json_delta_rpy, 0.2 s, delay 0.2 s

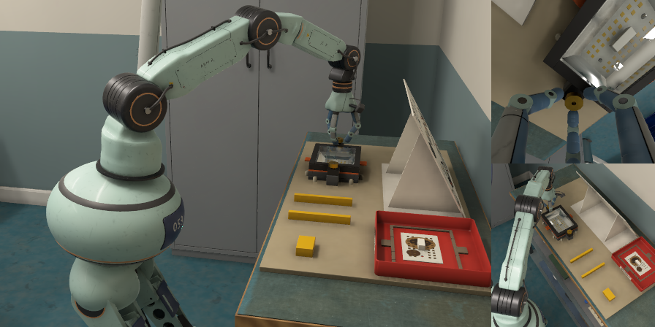R 439 494 78, 0 0 -100, -98 -18 0, 35, tips 0 -24 147, 22 13 146, -22 13 146. Base. Camera 509 -1284 617, -19 92 -33, 98 20 1

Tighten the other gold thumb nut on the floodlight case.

{"arm": {"position": {"x": 0.0, "y": 0.0, "z": -0.4}, "rotation": {"roll": 0.4, "pitch": -0.2, "yaw": 1.9}, "grip": 0.15, "thumb": {"thumb_x": 0.0, "thumb_y": 2.8, "thumb_z": 0.0}, "index": {"index_x": -2.5, "index_y": -1.3, "index_z": 0.0}, "middle": {"middle_x": 1.0, "middle_y": -0.5, "middle_z": 0.0}}}
